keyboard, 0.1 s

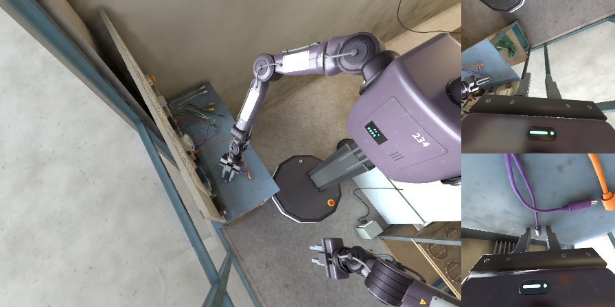R -61 1110 244, -27 82 -51, 88 0 -48, 30. L 262 841 -93, -29 96 -1, 3 0 -100, 30. Base. Camera 1125, -4 95 32, 100 4 0

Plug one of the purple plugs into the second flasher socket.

R> x30
